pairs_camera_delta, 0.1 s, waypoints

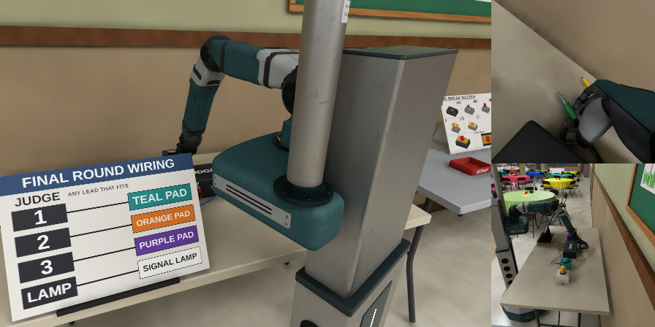R -292 58 1261, -18 92 35, -42 -39 82, 12, tips 17 28 106, 17 66 108, 6 43 74. Base. Camera 583, 4 -91 -41

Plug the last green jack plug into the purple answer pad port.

position x=-4 y=+3 z=-1 rotation rx=-1.2 ry=+1.6 rz=+3.2 grip=+1 thumb thumb_x=+0 thumb_y=+0 thumb_z=-1 index index_x=+0 index_y=+0 index_z=+0 middle middle_x=+0 middle_y=+0 middle_z=+0 | base forward=+0 left=+0 turn_left=+0.0
